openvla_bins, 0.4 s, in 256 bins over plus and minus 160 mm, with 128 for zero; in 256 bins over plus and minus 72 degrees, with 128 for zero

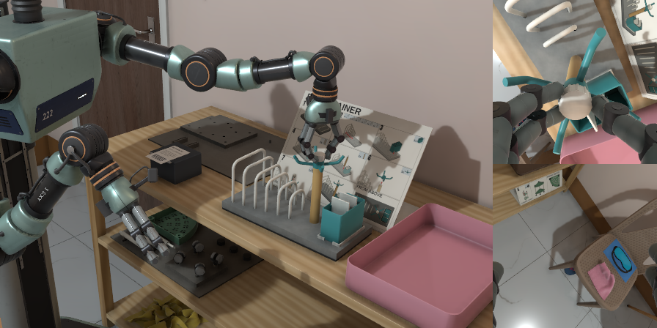R -165 156 1092, 57 82 6, 14 -2 -99, 126, tips 0 -75 146, 12 74 147, -12 74 147. L 182 -23 1455, -3 90 44, 96 -11 28, 21, tips 0 22 145, 12 -18 147, -12 -15 146. Base. Camera 1606, 1 -90 -43

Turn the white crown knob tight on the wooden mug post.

128 128 128 128 128 128 255 128 128 128 128 128 128 128 128 128 127 128 128 128 128 128 67 128 134 128 128 120 128 128 119 128 128 128 128
